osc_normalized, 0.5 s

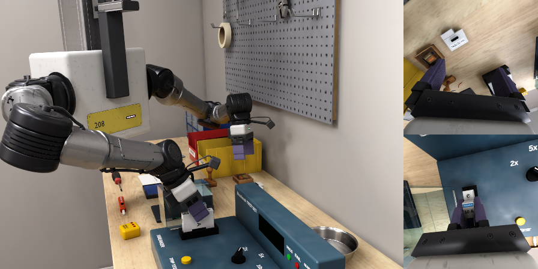R 421 -53 120, 30 37 -88, 79 -62 1, 18. L 310 363 149, 13 -8 -99, 23 -97 11, 94. Base. Camera 989 -787 537, -58 78 -23, 81 59 -5

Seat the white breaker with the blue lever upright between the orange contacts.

[0.002, -0.001, -0.074, 0.000, 0.000, 0.000, 1.00, 0.000, 0.000, 0.000, 0.000, 0.000, 0.000, -1.00, 0.000, 0.000, 0.000]
